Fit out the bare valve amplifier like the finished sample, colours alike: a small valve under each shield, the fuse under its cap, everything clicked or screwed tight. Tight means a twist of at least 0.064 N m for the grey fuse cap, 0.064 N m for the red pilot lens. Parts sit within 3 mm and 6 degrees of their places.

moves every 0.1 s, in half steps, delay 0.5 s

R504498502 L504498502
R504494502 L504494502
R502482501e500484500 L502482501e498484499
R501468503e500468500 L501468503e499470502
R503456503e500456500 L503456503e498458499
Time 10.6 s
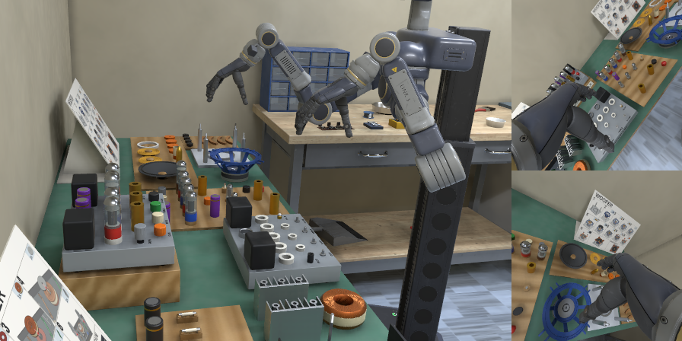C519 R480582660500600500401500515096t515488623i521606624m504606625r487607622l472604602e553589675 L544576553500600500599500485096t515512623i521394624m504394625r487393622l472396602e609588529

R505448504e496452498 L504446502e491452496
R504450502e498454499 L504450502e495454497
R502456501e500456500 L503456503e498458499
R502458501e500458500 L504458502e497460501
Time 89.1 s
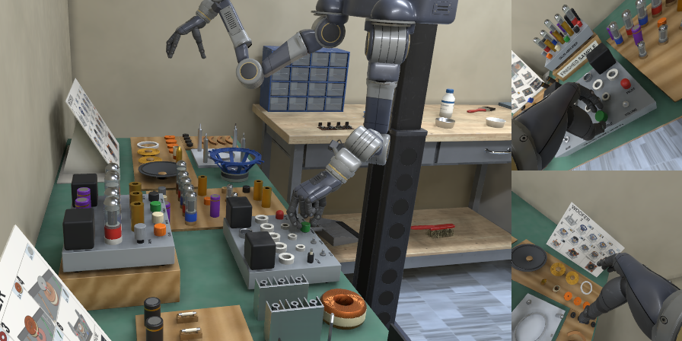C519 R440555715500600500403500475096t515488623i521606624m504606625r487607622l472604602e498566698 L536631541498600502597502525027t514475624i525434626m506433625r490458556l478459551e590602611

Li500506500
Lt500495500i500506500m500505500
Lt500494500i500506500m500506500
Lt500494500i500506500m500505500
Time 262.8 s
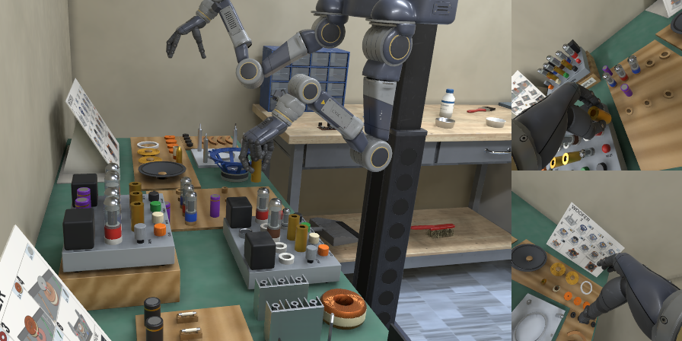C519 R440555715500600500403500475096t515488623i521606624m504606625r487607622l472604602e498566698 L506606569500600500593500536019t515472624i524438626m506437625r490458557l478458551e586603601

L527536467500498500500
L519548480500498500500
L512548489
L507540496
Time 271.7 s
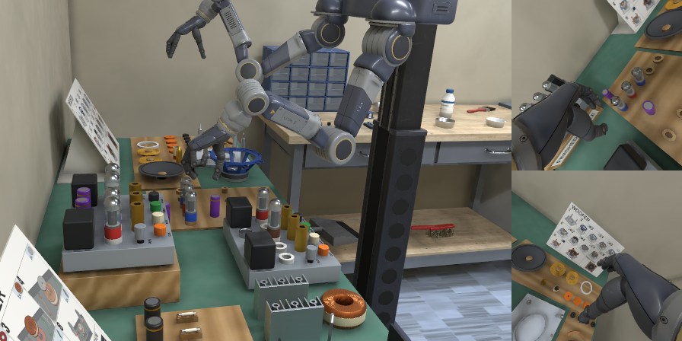C519 R440555715500600500403500475096t515488623i521606624m504606625r487607622l472604602e498566698 L472610557501600500599499485038t515480625i524427625m506426625r490460566l479461560e556594584

L469544507500510503500
L478548506499508501500
L490544504499504501500
L497536503
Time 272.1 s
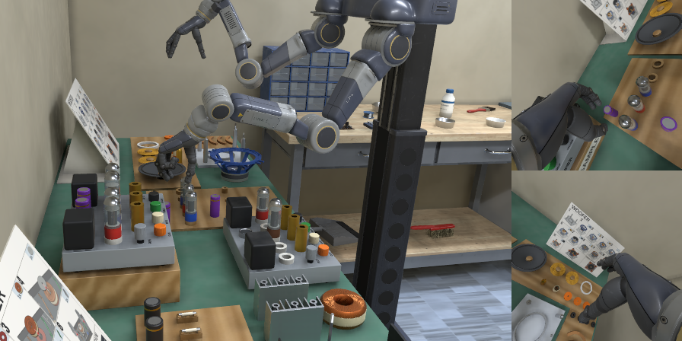C519 R440555715500600500403500475096t515488623i521606624m504606625r487607622l472604602e498566698 L453615562501600500593499464038t515480625i524427625m506426625r490460566l479461560e544585580

L500520500
hold
L503498500
hold
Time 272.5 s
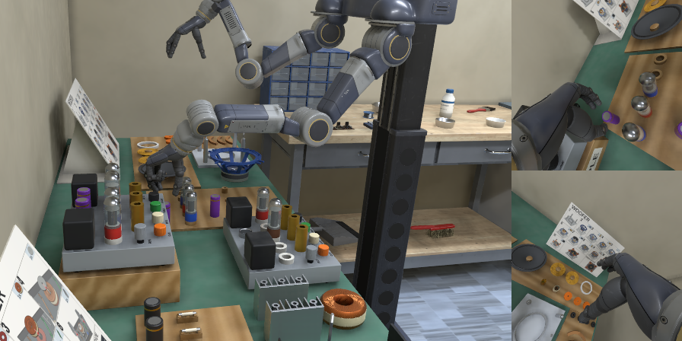C519 R440555715500600500403500475096t515488623i521606624m504606625r487607622l472604602e498566698 L446625563501600500590499457038t515480625i524427625m506426625r490460566l479461560e539580579

hold
hold
hold
L504496502
hold
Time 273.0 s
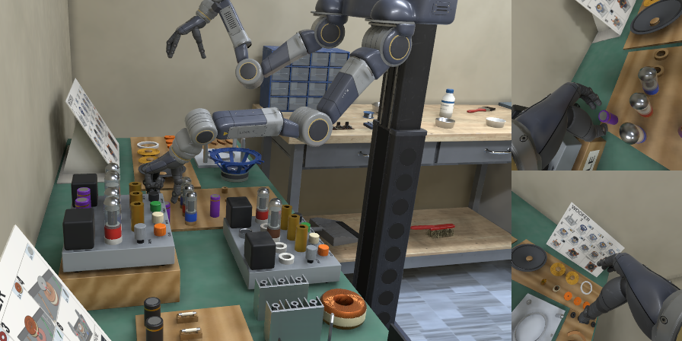C519 R440555715500600500403500475096t515488623i521606624m504606625r487607622l472604602e498566698 L446629563500600500590500457038t515480625i524427625m506426625r490460566l479461560e539580579

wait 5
L503508500
L503518500
L503524500
L501528501t500495500i500503500m500504500
L501526501t500494500i500504500m500505500
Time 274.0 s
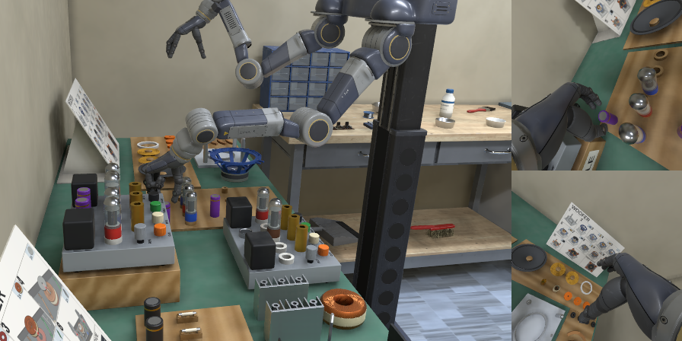C519 R440555715500600500403500475096t515488623i521606624m504606625r487607622l472604602e498566698 L446629564500600500590500457038t515480625i524427625m506426625r490460566l479461560e539581579

L503522500t500494500i500504500m500505500
L503512500t500495500i500504500m500505500
Lt500495500i500504500m500505500
L503498500t499495500i500504500m500505500
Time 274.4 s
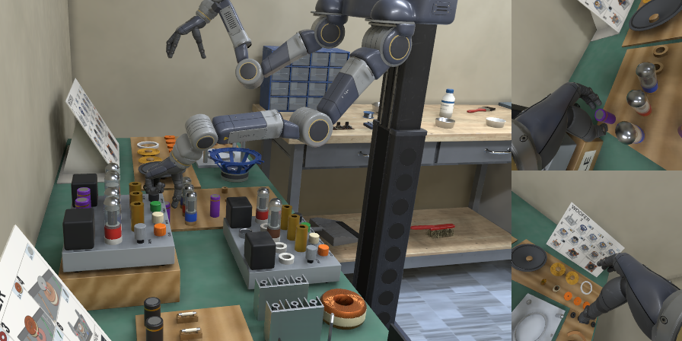C519 R440555715500600500403500475096t515488623i521606624m504606625r487607622l472604602e498566698 L446633564500600500590500457038t515480625i524427625m506426625r490460566l479461560e539581579

Lt499500500i500504500m500501500
Li500504500
Lt500494499i500501500m500503499
L503494500t502485496i499503499m500506498r500500498l500500498
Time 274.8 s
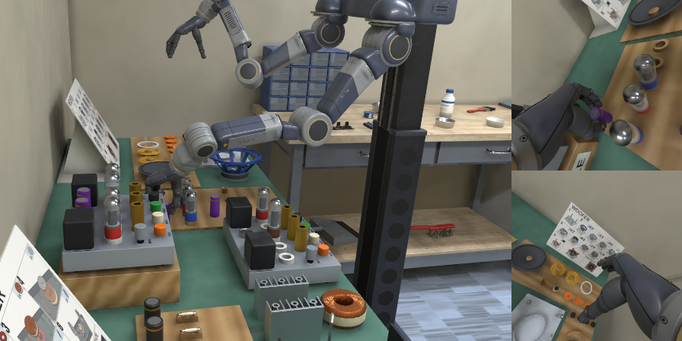C519 R440555715500600500403500475096t515488623i521606624m504606625r487607622l472604602e498566698 L446637564500600500590500457025t516473625i524432625m506433625r490460566l479461560e539581579

L504474499t502482495i499504498m500508497r500500497l501500497
L509448495i499506498
L522426485i499507498m499509497r500500497l501499497
L538416474501498499500r500500497
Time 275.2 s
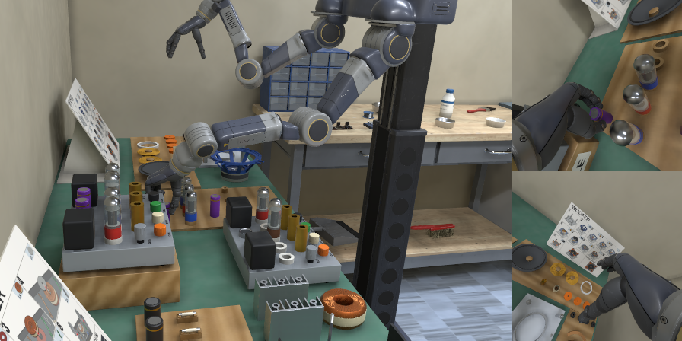C519 R440555715500600500403500475096t515488623i521606624m504606625r487607622l472604602e498566698 L446637564500600500590500457023t515473625i524436625m506434626r490460566l479461560e539581579

L556428457501496499500t501483495i499508498m500510496l500500498
L572450443500494500500t502481494i498509498m500511496r500500497l500500498
L582474436500492500500t502480493l500500498
L587490432501492499500r500500497l500499498
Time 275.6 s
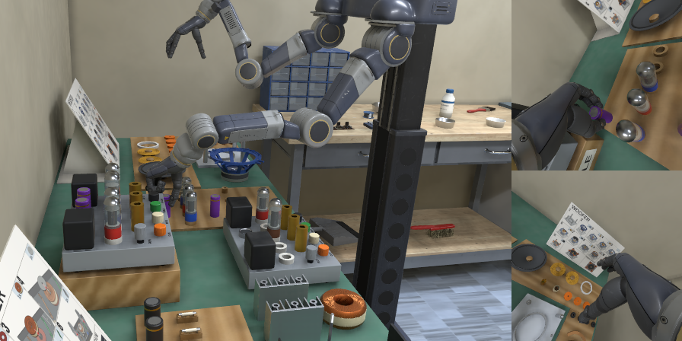C519 R440556715500600500403500475096t515488623i521606624m504606625r487607622l472604602e498566698 L447630563500600499590500457020t515469624i524435625m506435625r490460563l479461557e540581579

L587500432501494499500i499509497r499499498l500499498
L585502433500494500500
L585502433500492500500
L585504433500492500500r500499499l500499499
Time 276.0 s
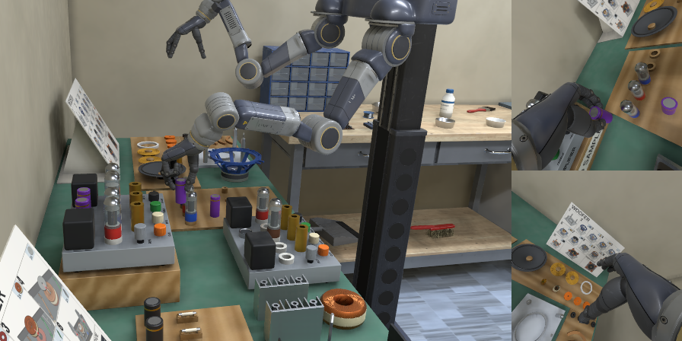C519 R440555715500600500403500475096t515488623i521606624m504606625r487607622l472604602e498566698 L460616552500600499592500461019t515469624i524435625m506435625r491460560l479460554e546585577

L582506436500494500500
L576506441500494497500
L565508449500494497500r500499499
L553510460500496500500
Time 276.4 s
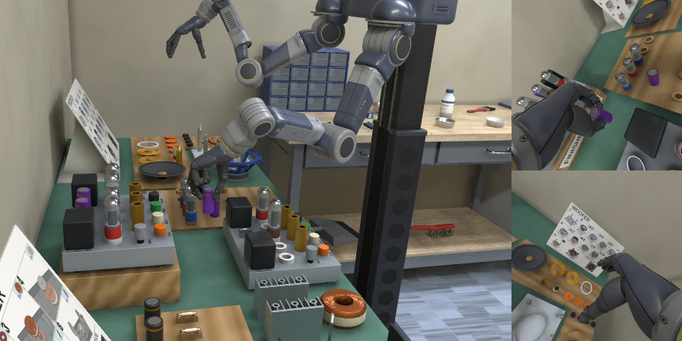C519 R440555715500600500403500475096t515488623i521606624m504606625r487607622l472604602e498566698 L479616537500600500594500466019t516469624i524435625m506435626r490459558l479459552e555589574

L541516471500498500500
L529518479499498499500
L515510489
L506502497
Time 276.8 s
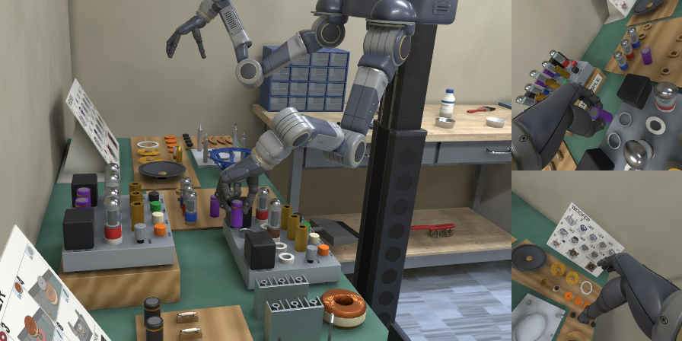C519 R440555715500600500403500475096t515488623i521606624m504606625r487607622l472604602e498566698 L496618523500600500596500471019t516469624i524435625m506435626r490458557l478458551e561591571

hold
hold
hold
hold
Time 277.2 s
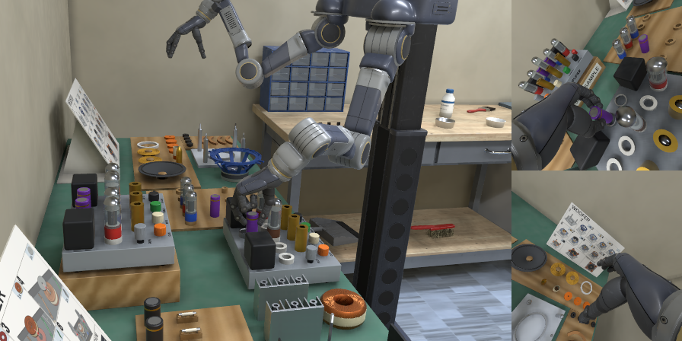C519 R440555715500600500403500475096t515488623i521606624m504606625r487607622l472604602e498566698 L504621517500600500596500473019t516469624i524435625m506435626r490458556l478458551e565591569

hold
hold
Lt501481493m500511495r500499500
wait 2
L503502503501500504500t501479493i498509497m500511495
L503506503501500507500
L503510503500500506500
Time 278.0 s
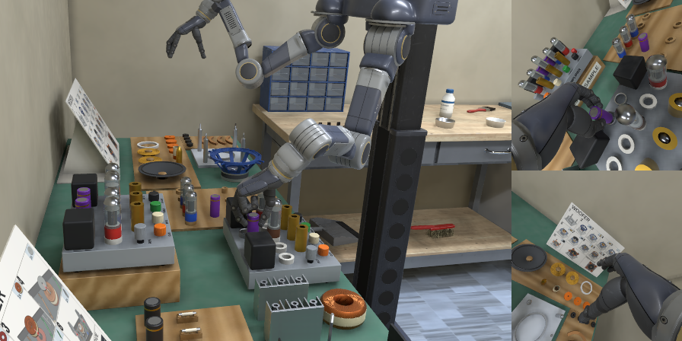C519 R440555715500600500403500475096t515488623i521606624m504606625r487607622l472604602e498566698 L504621517501600500596499473019t516469624i524435625m506435626r490458556l478458551e565592569

L503514503
L501518501
L501518501t501484495i499507498m499509497
L501510501500502500500t500494499i500502499m500503499
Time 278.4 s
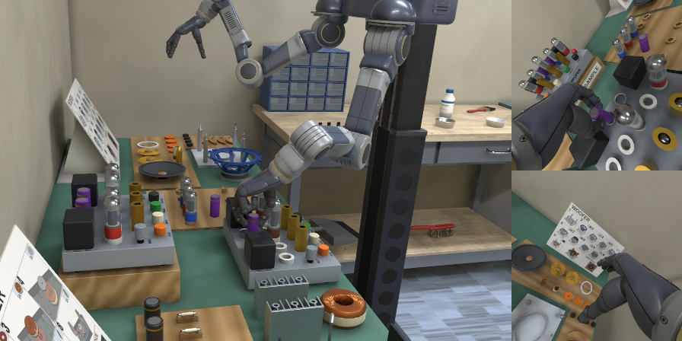C519 R440555715500600500403500475096t515488623i521606624m504606625r487607622l472604602e498566698 L504622517499600500596501473019t515469624i524436625m507435625r490457556l478458551e565592570

Lt500501500i500499500m500499500
Lt500502500i500498500m501498500
L501496501500498500500t500503500i500497500m500497500
L501480501t500504500i500496500m500496500
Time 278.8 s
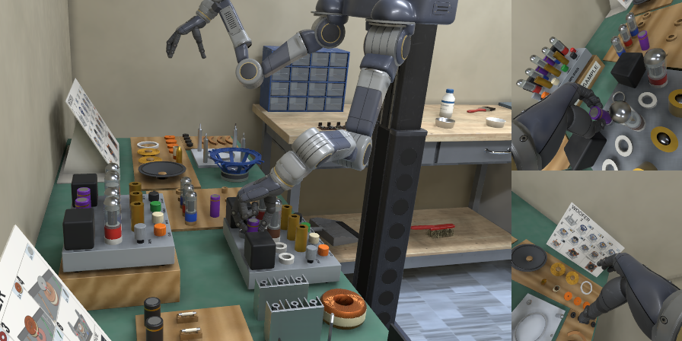C519 R440555715500600500403500475096t515488623i521606624m504606625r487607622l472604602e498566698 L504626517497600500596503473019t515469624i524436625m507435625r490457556l478458551e566593571

L501462501t500506500i500494500m500495500r500501502l501502502
L500462503500500497500i500497501r500502506l501503503
L499472501500500494500m500498500r500501504l500501504
L499484501499500496500r500501503l500501503
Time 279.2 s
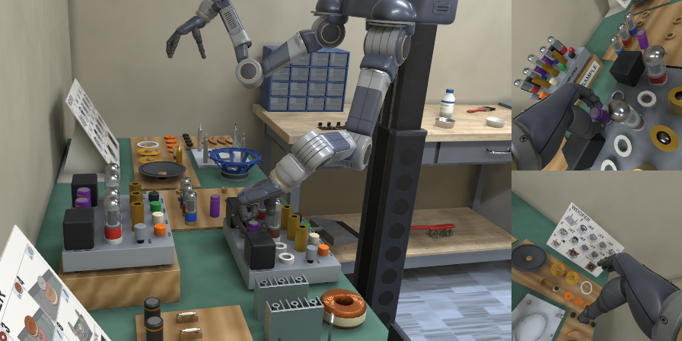C519 R440555715500600500403500475096t515488623i521606624m504606625r487607622l472604602e498566698 L504627517497600500596503472023t515472624i524434625m507434625r490457556l478458551e566593571

Lr500500502
L501500501l500500502
Lt500495500i500506500m500504500r500501504l500500504
Li500507500m500505500r500501504
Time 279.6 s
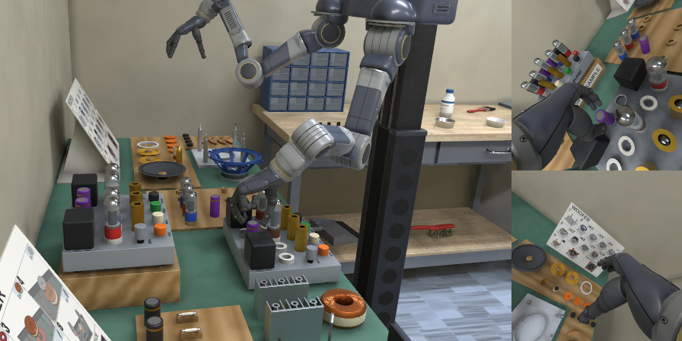C519 R440555715500600500403500475096t515488623i521606624m504606625r487607622l472604602e498566698 L504620517499600500596501473034t515478624i524428625m507428625r490459560l479461553e565592570

Lt500495500i500507500m500505500
Lt500495500i500507500m500505500
Lt500496500i500507500m500505500
Lt500496500i500507499m500505500
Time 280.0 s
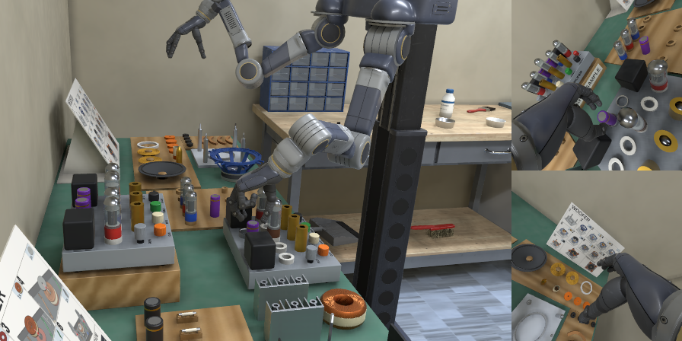C519 R440555715500600500403500475096t515488623i521606624m504606625r487607622l472604602e498566698 L503619517500600500596500473035t515478624i524429626m507428625r490459563l478461556e564591569

Lt500496500i500507499m500505500
Lt500495500i500506500m500505500
Lt500495500i500505500m500506500
Lt500495500i499504500m500506500
